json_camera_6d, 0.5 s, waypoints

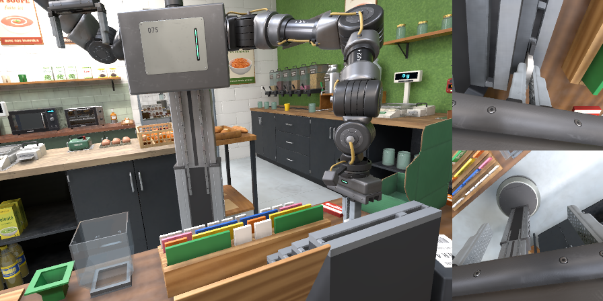R -377 -288 674, 8 97 23, -100 7 4, 110. L 294 169 602, 7 97 24, -36 -20 91, 7. Base. Camera 447, -8 -97 -23
{"right": {"position": [-0.377, -0.288, 0.674], "rotation": [-0.023, 0.233, -0.972, -0.997, 0.071, 0.041], "gripper": 0.110}, "left": {"position": [0.294, 0.169, 0.602], "rotation": [-0.931, 0.152, -0.331, -0.356, -0.196, 0.914], "gripper": 0.007}, "base": [0.000, 0.000, 0.000]}

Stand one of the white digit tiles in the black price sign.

{"right": {"position": [-0.377, -0.288, 0.674], "rotation": [-0.023, 0.233, -0.972, -0.997, 0.071, 0.041], "gripper": 0.110}, "left": {"position": [0.293, 0.172, 0.603], "rotation": [-0.929, 0.153, -0.338, -0.364, -0.194, 0.911], "gripper": 0.017}, "base": [0.000, 0.000, 0.000]}
